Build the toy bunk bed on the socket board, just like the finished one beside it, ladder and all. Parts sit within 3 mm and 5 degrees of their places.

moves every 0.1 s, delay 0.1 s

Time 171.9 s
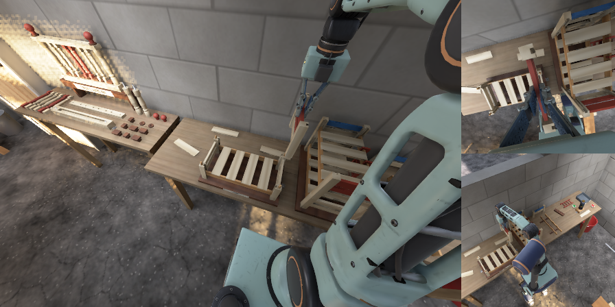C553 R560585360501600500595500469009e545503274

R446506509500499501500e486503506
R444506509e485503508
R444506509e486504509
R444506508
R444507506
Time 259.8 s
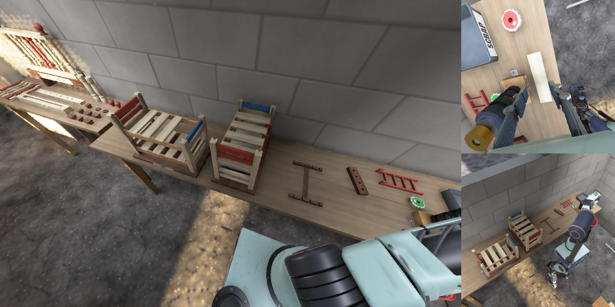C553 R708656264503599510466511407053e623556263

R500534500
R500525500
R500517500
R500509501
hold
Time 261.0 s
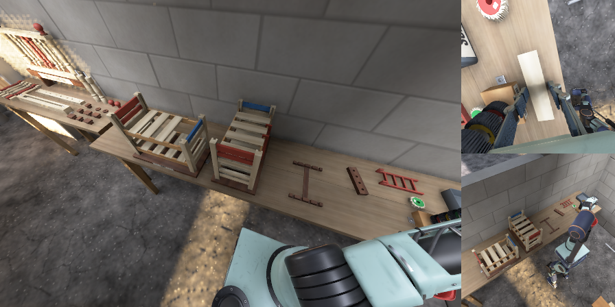C553 R708673264504599510466511407047e627566263

R500500500500500500460
R500500500500500500490
R500500500500500500490
R500500500500500500490
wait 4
R500493500
R500483500
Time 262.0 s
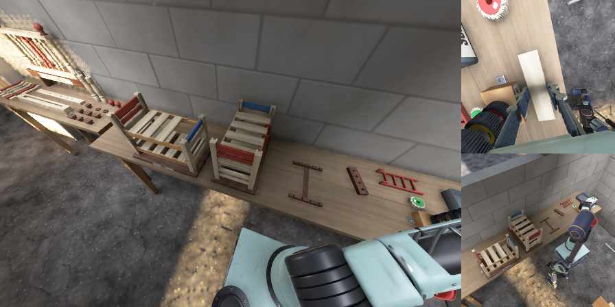C553 R708673264504599510466511407043e627566263

R500471500
R500462500
R499452501
R497448502
R496445503
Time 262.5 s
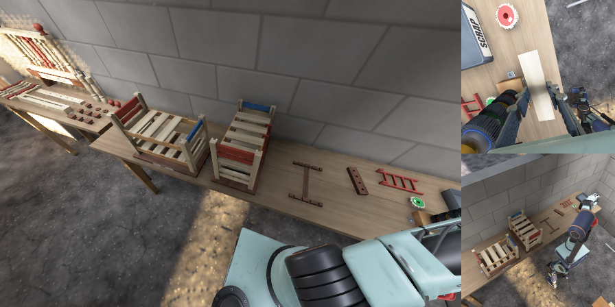C553 R708657265504599510466511407043e623556263

R496445504
R494445506
R490448510
R482455518
R474464526
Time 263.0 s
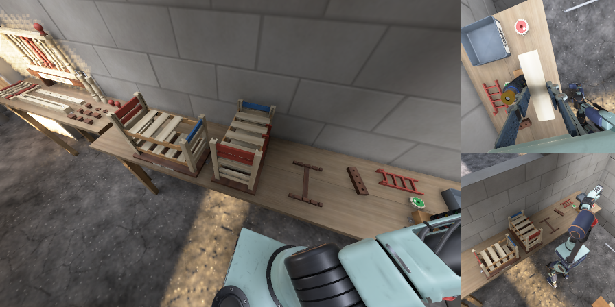C553 R705628268504599510466511407043e616542264

R467479532500499500500
R463490537500498501500
R460496538500498501500e468476520
R459497538500498501500
R458496537500498501500
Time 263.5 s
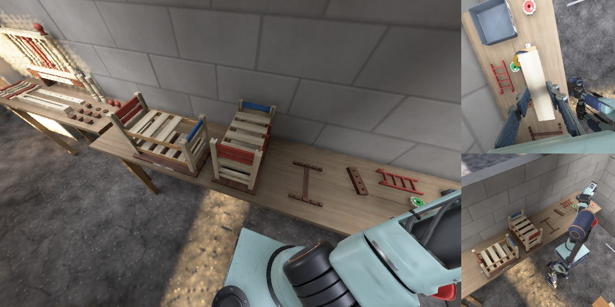C553 R687617285504599510468511406043e599525272

R459496535500497501500
R457497534500496500500
R456497533500496500500
R455496532500496501500
R455496532500496501500
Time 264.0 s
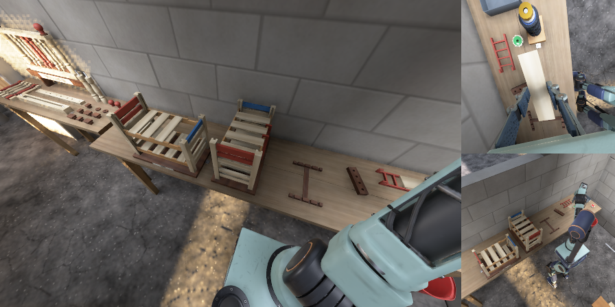C553 R665615304504599510473511404043e582515277

R454497530499495501500
R453496528500493501500
R453496527500491501500
R453496527500490501500
R451497528500488501500
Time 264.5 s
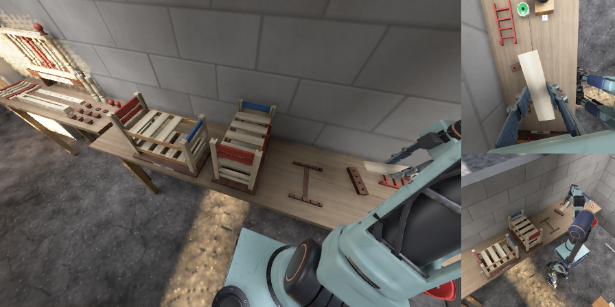C553 R640613320502599510484511402043e567508275

R451497527500486500500
R452497526500484500500
R451496526499484501500
R451496525499483501500
R450497525500483501500
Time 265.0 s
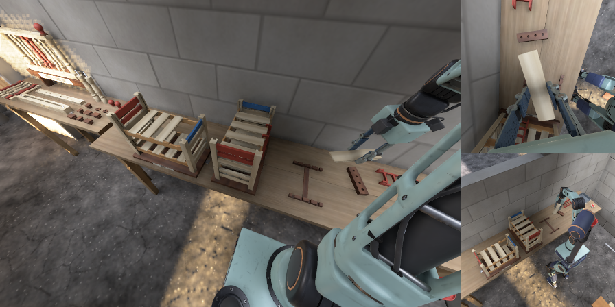C553 R613611335500600510511510401043e557504272

R450497525500483501500
R453496522500485500500
R471498514500491500500
R490499504
R501500500
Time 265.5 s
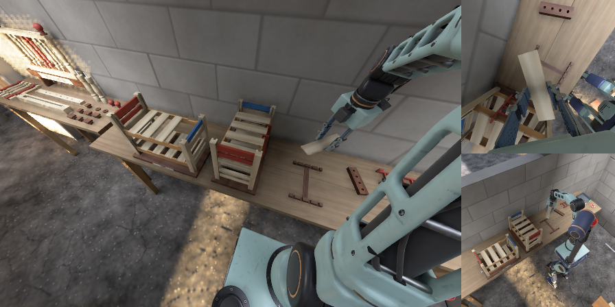C553 R590610347498600508537509408043e552503272

R502500500500500501500
hold
hold
R479499508500493500500
R457497517500486500500
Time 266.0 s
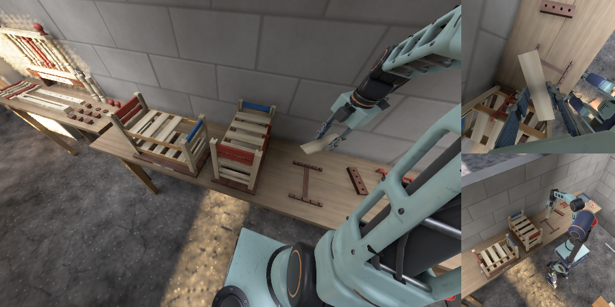C553 R590610347496600508537509408043e552503272

R447496521500484499500
R447496521500484500500
R449497519500483500500
R449497519500483500500
R448497518500483501500
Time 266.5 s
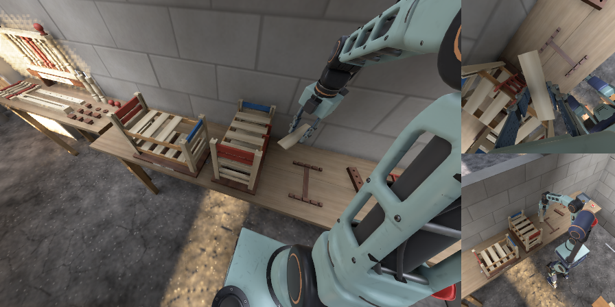C553 R564608357495600507562508422043e547504275

R447496518500484501500
R448496517500486500500
R448497516500487500500
R447497516500488500500
R446496516500490501500
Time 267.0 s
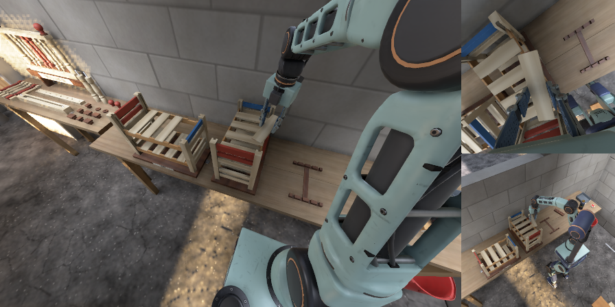C553 R536606367494600504582508443043e541506281

R448497514500493501500
R446497514500495501500
R446497513501496500500
R447496511501496500500
R446496509501496500500
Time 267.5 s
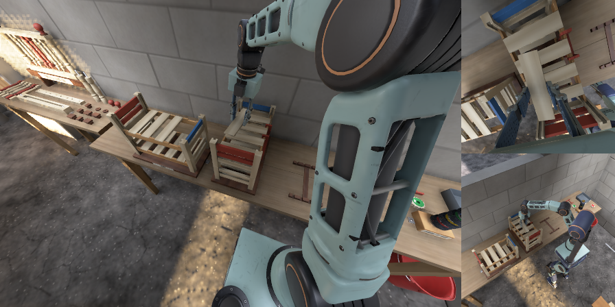C553 R504604375493600503589507455043e531513292

R445497508500496501500
R444497506500497501500
R445498505500497500500
R446499503
R446500502501498501500
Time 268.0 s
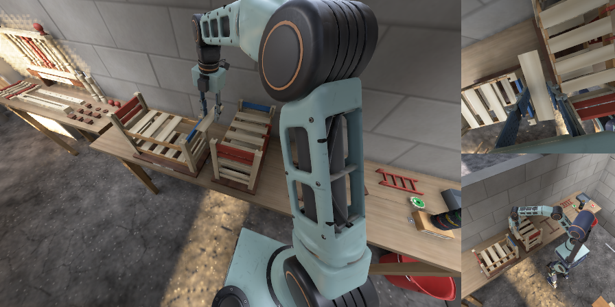C553 R477603379493600502591507460043e521520300

R451503502
R455506501500499501500
R465510501
R475512501
R485512500
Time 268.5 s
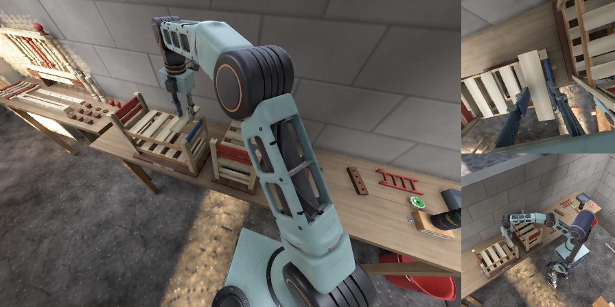C553 R452605380493600502592507462043e507532306

R491513500
R494514500
R496515500
R498515500
R499515500
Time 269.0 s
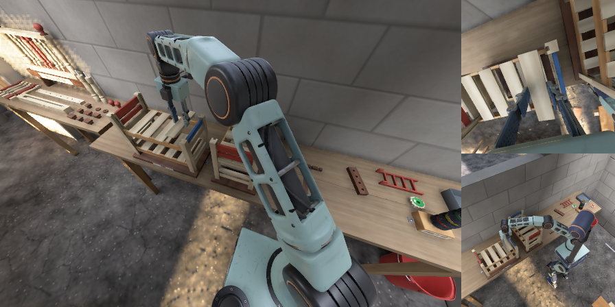C553 R447613380493600502592508462043e503536308

R500516500
R500515501
R500509500
R500503500
hold
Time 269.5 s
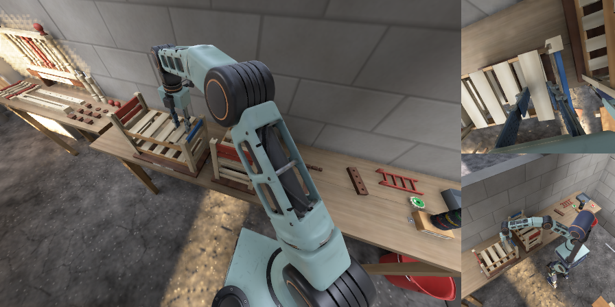C553 R447620380492600502592508462043e503537308

hold
R499503500500498499500
R499505500500497499500
R498508500500497499500
R499508500
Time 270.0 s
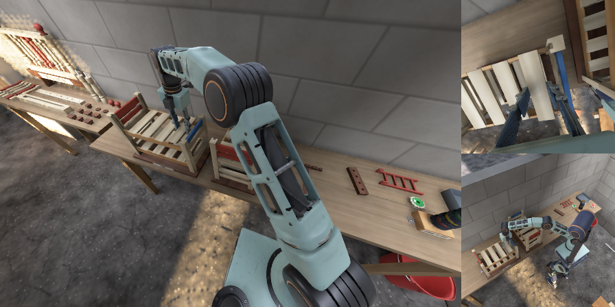C553 R446621380493600502593507464043e502538309

R499509500500499500500
R500508499
hold
R500501500
hold
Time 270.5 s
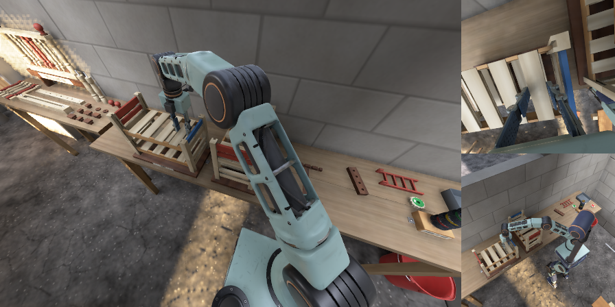C553 R446625380493600502594507466043e502539309

hold
R500501500500500500510
hold
hold
hold
hold
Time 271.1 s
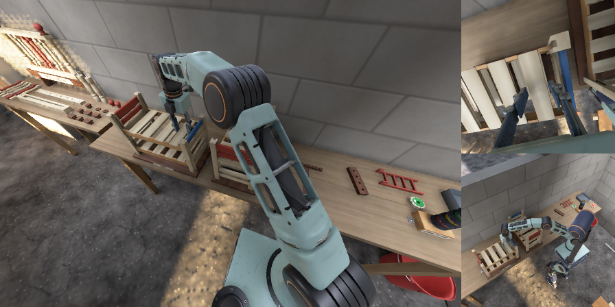C553 R446625380493600502594507466053e502539309

hold
R500489500
R500476500500500500540
R501466500500500500540
R504464499500500500540
R516471497500500500538
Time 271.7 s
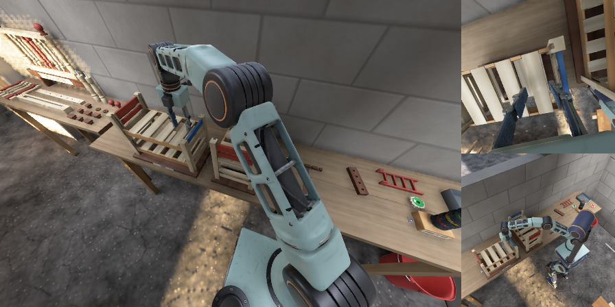C553 R446614380493600502594507466066e503536308

R530480495500501500500
R544490493500502500500
R551497492500503500500
R554501492500504500500
R555502492499504500500
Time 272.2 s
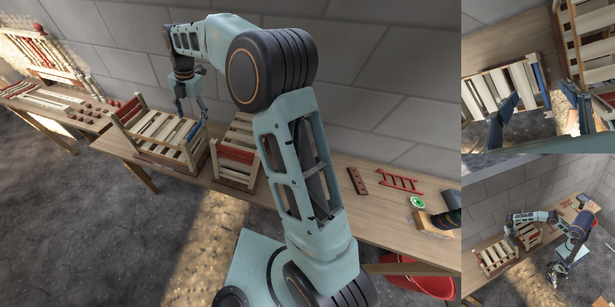C553 R463607377493600503593508464098e514524301

R554503492499504499500
R554504492500505499500
R553504492500505499500
R555503493499505499500
R555503493500506499500
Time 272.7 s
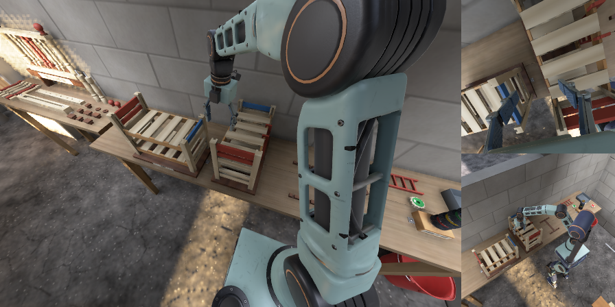C553 R493609373494600504589508456098e528513292

R554504493501507499500
R554504493503507497500
R556504494505508495500
R555503495507509494500
R556503495508510493500
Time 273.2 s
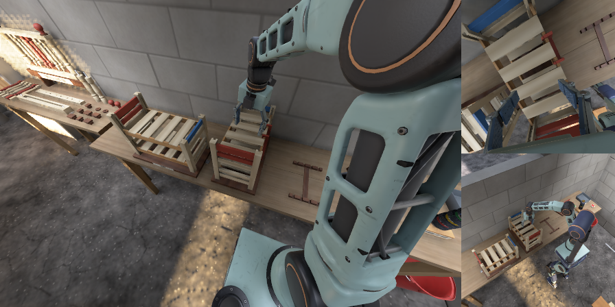C553 R522611369498600509583507445098e536507283

R556503495509511491500
R555504495509511490500
R554503494509511489500
R556504494509512489500
R554506493508512489500
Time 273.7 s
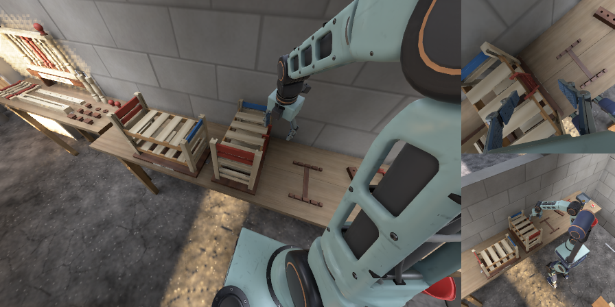C553 R553613365516596524572505431098e540503272

R554510492507512488500
R553514491507512488500
R552518490507512487500
R552519487507512486500
R550519486507511486500
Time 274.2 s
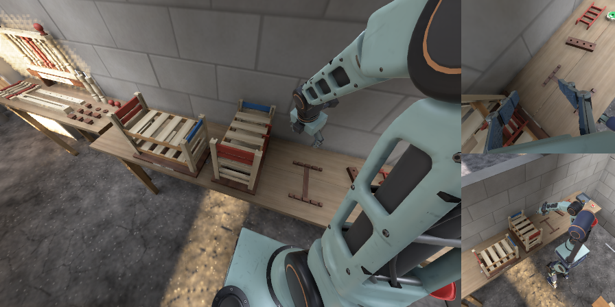C553 R582619360541586530556502417098e539503273

R548518485506512487500
R549518485505512487500
R550518486505512487500
R550519487504512488500
R551519489502513490500
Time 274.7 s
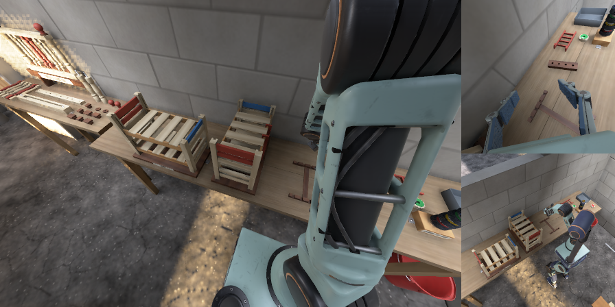C553 R608630352565571526537501407098e530511289

R552519491502513492500
R552519492501513494500
R552519494501513495500
R552519496500513496500
R552519497500512497500
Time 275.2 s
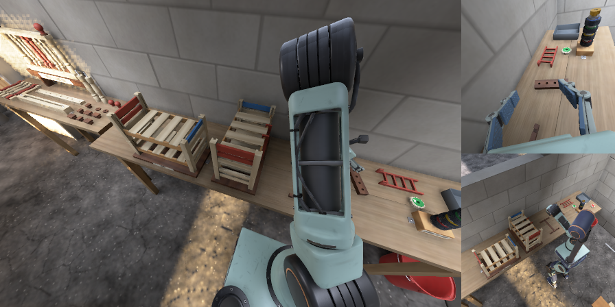C553 R636640346578562510513499401098e532529312

R551519498500512498500
R552519499500513498500
R552519501500513498500
R551519501500513498500
R551519502500513499500
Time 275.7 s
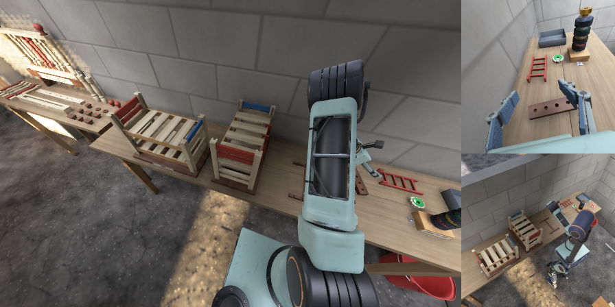C553 R664651345581558490488499401098e555545323

R549519503500512500500
R541521503501510500500
R530521503501507499500
R516513502500503499500
R505505501
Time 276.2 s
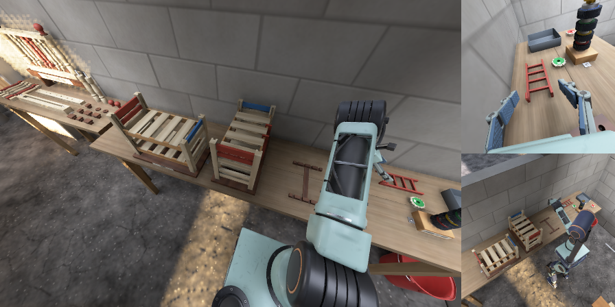C553 R687661345577557472467499406098e579565324

hold
R499500501
R500502501
R499514501
R498527501501500500500
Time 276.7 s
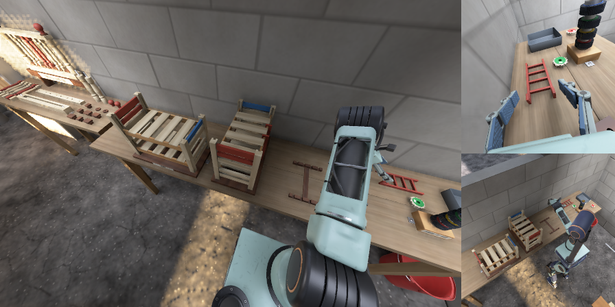C553 R689663346578557472467499406098e580567324

R499529501
R500521501
R500511500
R499504500500499501500e504499498
hold
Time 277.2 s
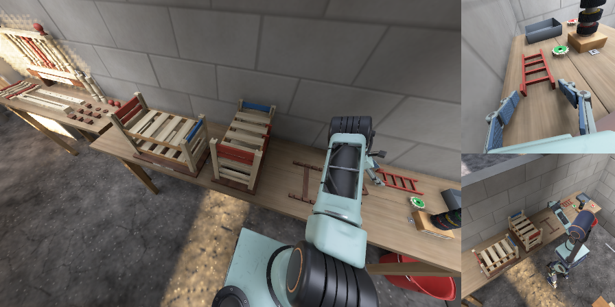C553 R688674346578557472467500406098e581577326

R500499500500500500460
R500500500500500500460
R500500500500500500460
R500500500500500500460
R500500500500500500490
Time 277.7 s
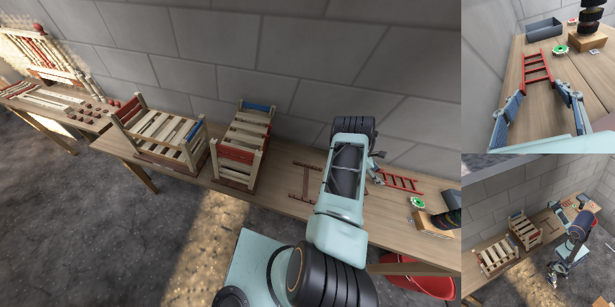C553 R688674346577557473468499405082e581576325

R500500500500500500490
R500500500500500500490
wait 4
R499493500
R497484500
R489475500501498502500
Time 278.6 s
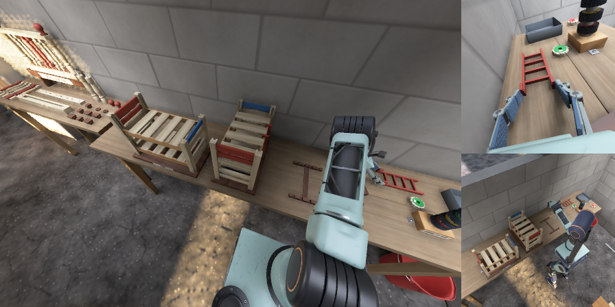C553 R688673346577557473468499405081e581575325

R480471499501496504500
R470467499502494506500
R462466500502493508500
R457467500501492509500
R455470499501492509500
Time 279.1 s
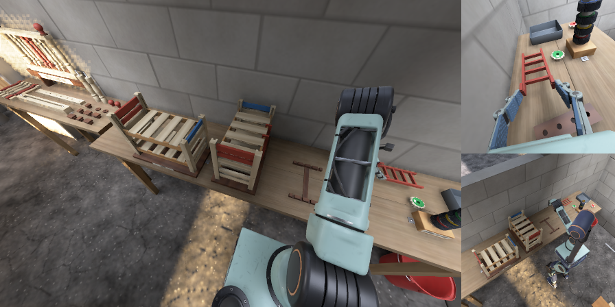C553 R675658346574564482477500403081e572551321

R454471499501492510500e486450469
R455472499500492510500e491453465
R455472499500492510500e492458463
R455472500500491510500
R455471499500491510500
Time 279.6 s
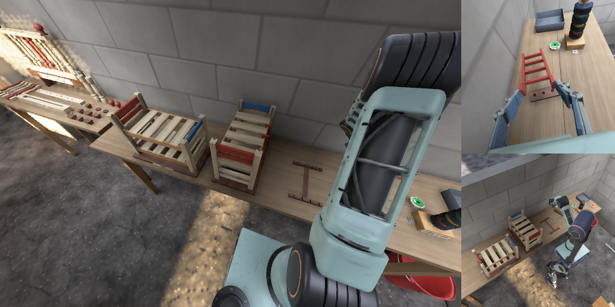C553 R650642346564577496493500400081e563525305

R454471499500491510500
R454472500499492510500
R454471500498492510500
R454471500498491510500
R454471500498491511500
